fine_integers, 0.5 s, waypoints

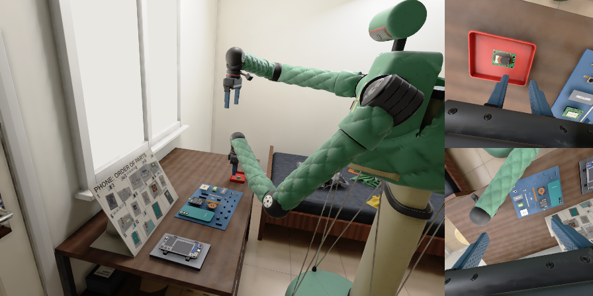R 681 79 504, 0 0 -100, 0 100 0, 110. L 694 -93 63, 0 0 -100, -16 99 0, 36. Camera 262 1160 720, 36 -86 -36, -91 -41 6
68086,7853,50417,1,-31396,-3,11000,69423,-9252,6270,-2577,31299,-12,3588

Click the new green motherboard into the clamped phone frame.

68104,7994,50398,-3,-31404,17,11000,73944,5942,5648,-1740,31390,63,3588
